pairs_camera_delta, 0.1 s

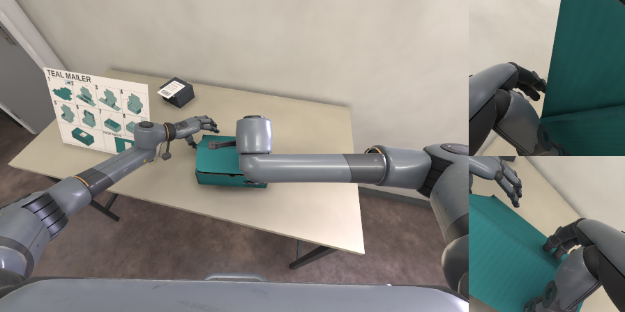R 32 -9 628, 1 61 79, 6 -79 60, 75, tips 17 1 124, 28 93 125, 6 93 125, -17 93 121. L -112 -72 791, 43 28 86, -74 65 15, 86, tips 17 5 123, 28 -98 125, 6 -98 125, -17 -98 121. Base. Head 1 55. Camera 1491, 0 -57 -82

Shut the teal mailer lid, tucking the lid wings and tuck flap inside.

R: position x=+0 y=+1 z=+1 rotation rx=-0.2 ry=+0.0 rz=+0.0 grip=-1 thumb thumb_x=+0 thumb_y=+0 thumb_z=+0 index index_x=+0 index_y=+0 index_z=+0 middle middle_x=+0 middle_y=-1 middle_z=+0 ring ring_x=+0 ring_y=+0 ring_z=+0 | L: position x=+0 y=+4 z=+4 grip=-1 thumb thumb_x=+0 thumb_y=-1 thumb_z=+0 index index_x=+0 index_y=+1 index_z=+0 middle middle_x=+0 middle_y=+0 middle_z=+0 ring ring_x=+0 ring_y=+0 ring_z=+0 | base forward=+0 left=+0 turn_left=+0.0
